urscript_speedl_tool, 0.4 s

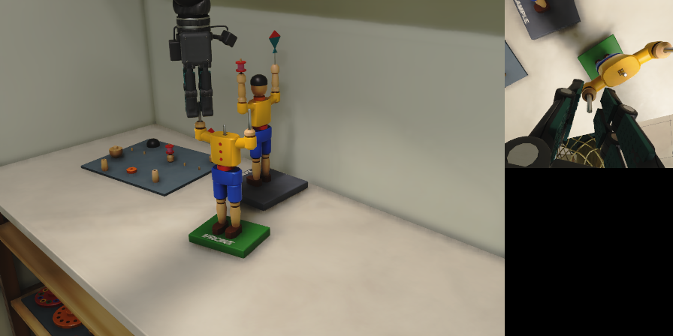R -116 305 1041, 0 100 -1, 18 0 -98, 26. Base. Camera 598, -1 39 92, 100 3 0

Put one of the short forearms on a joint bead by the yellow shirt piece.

speedl(in_tool([-0.018, -0.045, -0.093, 0.01, 0.00, -0.02]), a=5)
rq_move(195)
set_base([0.000, 0.000, 0.000])
